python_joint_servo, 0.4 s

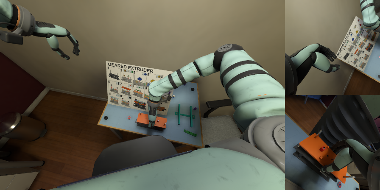R joints 78 45 -109 107 133 -57 -87, 271 -119 87, 0 2 -100, -91 42 0, 56, tips 13 2 105, 20 70 105, 5 70 105. L joints 90 77 -65 113 119 -70 30, 464 160 437, 1 0 -100, -66 75 -1, 20, tips 13 -23 105, 20 -56 105, 5 -56 105. Torso joints 305. Base. Head -13 54. Camera 97 -15 679, 51 -13 -85, -22 -98 2
right.servo_j([1.353, 0.790, -1.905, 1.859, 2.313, -0.988, -1.518])
right.gripper.move(0.056)
right.move_thumb(0.013, 0.002, 0.105)
right.move_index(0.020, 0.070, 0.105)
right.move_middle(0.005, 0.070, 0.105)
left.servo_j([1.568, 1.337, -1.128, 1.972, 2.085, -1.227, 0.524])
left.gripper.move(0.020)
left.move_thumb(0.013, -0.023, 0.105)
left.move_index(0.020, -0.056, 0.105)
left.move_middle(0.005, -0.056, 0.105)
torso.move(0.305)
base.move(0.000, 0.000, 0.000)
head.move(-0.221, 0.950)

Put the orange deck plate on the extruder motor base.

right.servo_j([1.355, 0.789, -1.905, 1.861, 2.314, -0.988, -1.515])
right.gripper.move(0.066)
right.move_thumb(0.013, -0.003, 0.105)
right.move_index(0.020, 0.078, 0.105)
right.move_middle(0.005, 0.078, 0.105)
left.gripper.move(0.021)
left.move_middle(0.005, -0.055, 0.105)
head.move(-0.222, 0.948)
